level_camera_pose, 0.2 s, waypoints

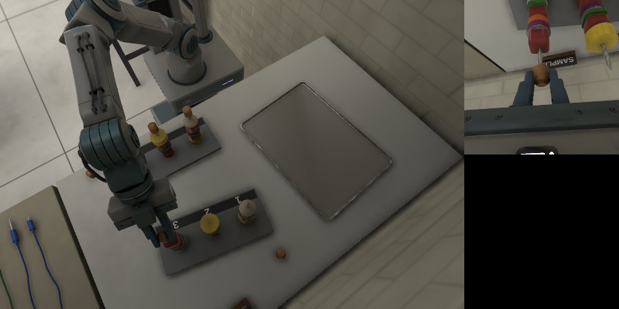R -147 532 49, 22 80 -56, 93 0 37, 21. Base. Camera 712, -1 92 40, 100 1 0
R463633262522580444593500537021 B500500500

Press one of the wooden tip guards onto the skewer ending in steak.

R463635262522580444593500537000
